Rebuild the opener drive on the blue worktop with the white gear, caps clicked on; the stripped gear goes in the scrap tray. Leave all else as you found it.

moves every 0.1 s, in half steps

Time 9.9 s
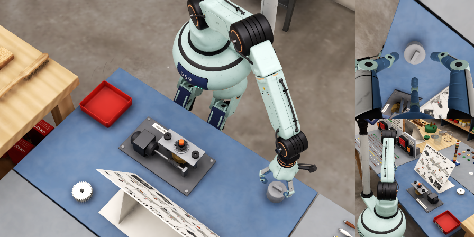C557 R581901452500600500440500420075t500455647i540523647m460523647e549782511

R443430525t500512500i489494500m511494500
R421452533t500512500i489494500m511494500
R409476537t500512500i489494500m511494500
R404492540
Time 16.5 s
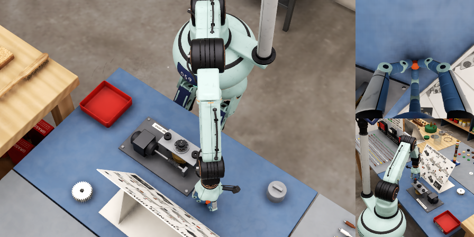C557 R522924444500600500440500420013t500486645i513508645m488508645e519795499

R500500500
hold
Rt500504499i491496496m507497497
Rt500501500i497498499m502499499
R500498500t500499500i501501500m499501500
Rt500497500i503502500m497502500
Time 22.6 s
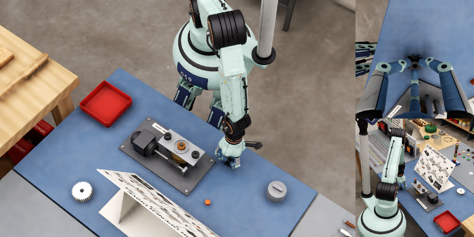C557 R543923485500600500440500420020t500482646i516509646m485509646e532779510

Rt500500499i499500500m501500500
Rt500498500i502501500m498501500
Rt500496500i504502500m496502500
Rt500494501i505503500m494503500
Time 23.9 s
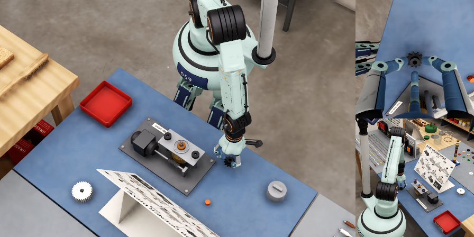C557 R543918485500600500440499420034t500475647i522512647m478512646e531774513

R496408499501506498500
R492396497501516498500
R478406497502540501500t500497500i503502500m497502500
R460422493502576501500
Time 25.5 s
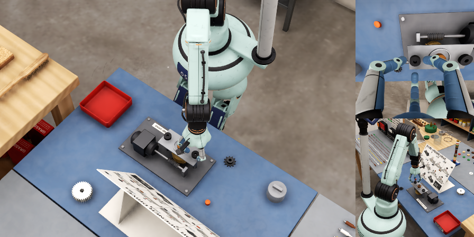C557 R512898479500600500465500594041t500472647i525514647m475514646e512762525

R500528500
hold
hold
hold
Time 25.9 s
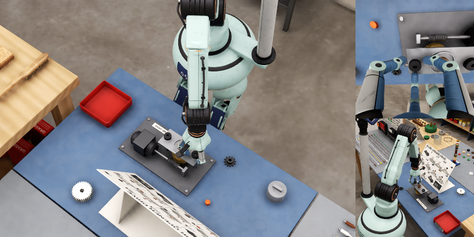C557 R512902479500600500465500594041t500472647i525514647m475514646e512764523

Rt500506500i496497500m504498500
hold
Rt500506500i496498500m504498500
Rt500505500i495498500m504498500
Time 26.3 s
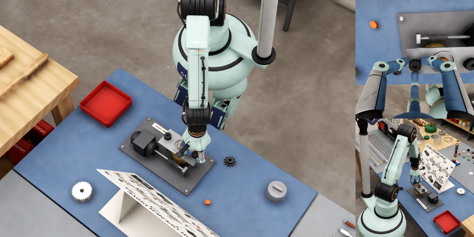C557 R512902479500600500465500594032t500477647i522512647m479513646e512764523

Ri495498500m504498500
Rm504497500
Rt500504498i496497498m504498498
Rt500509496i490494495m509495496
Ri490494494m509495495
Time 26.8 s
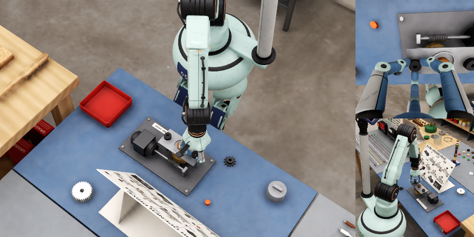C557 R512902479500600500465500594023t500481646i518511646m483510646e512764523

Rt500511495i488493493m510494494
Ri488492493m510494494
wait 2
Rm510495495
R499498502500474500500
R499498502500428500500
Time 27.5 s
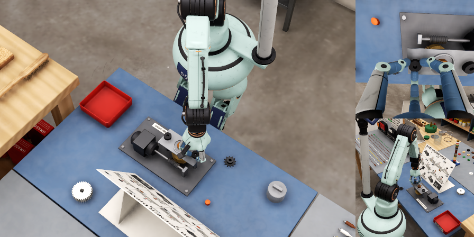C557 R512902479500600500452500587023t500481646i517511646m483509645e512764523

R500498500501394503500
R500498500501384503500t500512494i487490492m512494494
R500498500500384500500t500514493i485489491m515493492
R500498500500382500500t500515493i483487490m517492492
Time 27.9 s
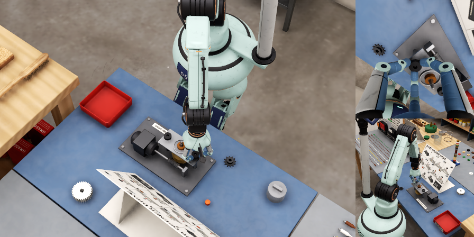C557 R512902479500600500402500520022t500482646i517511646m483509645e512764523

R500498500499382502500m517492491
R500498500499384502500
R500498500500382500500
R501498498500384500500
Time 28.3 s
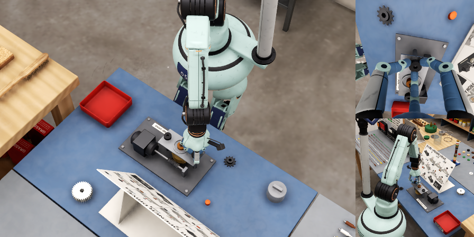C557 R512902479500600500422500438022t500482646i517511646m483509645e512764523

R501498498500384500500
R501498498499384502500
R501498498499382502500t500514493m518493491
R503498499500382500500
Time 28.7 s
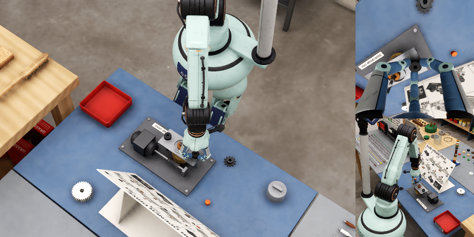C557 R511902479500600500497500400022t500482646i517510646m483509645e512764523

R503498499500382500500
R503498499499384502500
R503498499499384502500
R503498499499382502500
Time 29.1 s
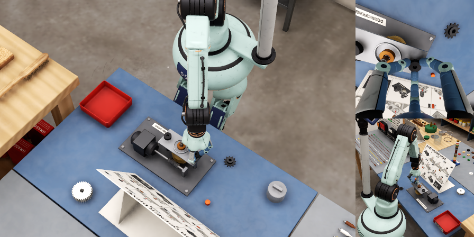C557 R511902479500600500575500434022t500481646i517510646m483509645e512764523

R502498501500384500500
R502498501500384500500
R502500501499384502500
R504498501499384502500
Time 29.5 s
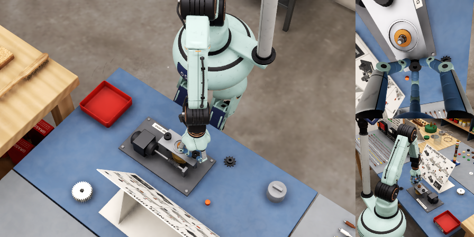C557 R511902479500600500600500504022t500481646i517509646m484510645e512764523

R503498503499382502500
R501500503500384500500
R501498503502382501500t500508497i491495496m508496496
R501498503501384503500t500499500i499500500m500499500
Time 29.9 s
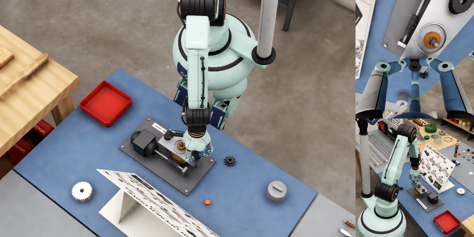C557 R512902479500600500560500580022t500481646i518509646m485510645e512764523

R501500503499412502500t500498500i502501500m498501500
R499500502500456500500t500496500i503502500m497502500
Rt500494500i505503500m495504500
R500500500t500494500i505503500m494504501
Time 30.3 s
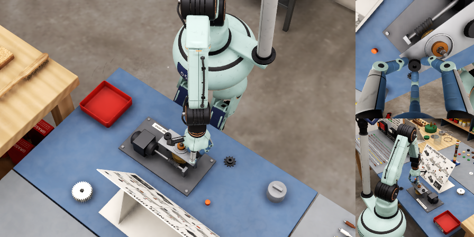C557 R512902479500600500524500597030t500476646i521511646m481511645e512764523

Rt500496500i503502500m495502501
hold
R500500500500526500500
R500500500500572500500i500501500
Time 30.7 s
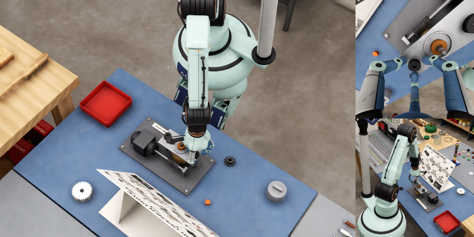C557 R512902479500600500538500592038t500473646i524513646m477513646e512764523

R500500500501606498500
R500500500501616498500
R500500500500616500500
R500500500500616500500
